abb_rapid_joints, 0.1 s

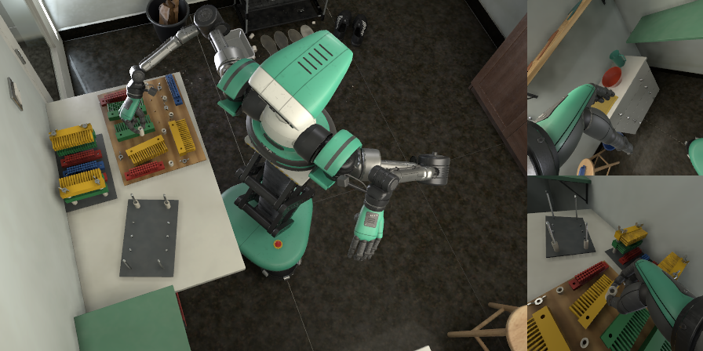R joints 92 123 -112 109 120 -41 -29, 280 -497 148, 0 34 -94, 100 0 0, 5, tips 15 32 124, 16 60 125, 7 45 63, -10 42 56, -22 41 51. L joints 92 129 -34 139 109 -98 44, 198 401 482, 1 0 -100, -87 -50 -1, 96, tips 15 12 123, 21 -106 124, 4 -106 125, -13 -107 122, -28 -104 102. Torso joints 333. Base. Camera 727 388 1766, -35 -22 -91, -65 75 7
T_ROB_R: MoveAbsJ [92.5,123.5,-111.6,109.0,120.4,-41.1,-29.0], vmax, fine, tool0;
T_ROB_R: g_MoveTo 5.5;
T_ROB_R: Set_thumb [14.8,32.1,124.2];
T_ROB_R: Set_index [15.9,59.9,125.2];
T_ROB_R: Set_middle [6.6,45.2,63.2];
T_ROB_R: Set_ring [-10.5,42.1,56.0];
T_ROB_R: Set_little [-21.7,41.0,51.1];
T_ROB_L: MoveAbsJ [92.5,129.4,-33.7,139.4,108.8,-97.6,44.2], vmax, fine, tool0;
T_ROB_L: g_MoveTo 96.0;
T_ROB_L: Set_thumb [15.1,12.0,123.1];
T_ROB_L: Set_index [21.1,-105.7,124.2];
T_ROB_L: Set_middle [4.0,-106.2,125.3];
T_ROB_L: Set_ring [-12.5,-106.9,121.5];
T_ROB_L: Set_little [-28.1,-104.4,102.2];
Set_torso [332.7];
Set_base [0.0,0.0,0.0];

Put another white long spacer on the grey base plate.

T_ROB_R: MoveAbsJ [86.8,117.8,-106.8,114.2,112.8,-34.0,-13.0], vmax, fine, tool0;
T_ROB_R: g_MoveTo 0.0;
T_ROB_R: Set_thumb [16.6,42.7,120.4];
T_ROB_R: Set_index [17.3,49.9,122.3];
T_ROB_R: Set_middle [6.6,45.2,63.1];
T_ROB_R: Set_ring [-10.7,42.3,55.6];
T_ROB_R: Set_little [-21.2,40.7,51.3];
Set_base [0.0,0.1,0.0];
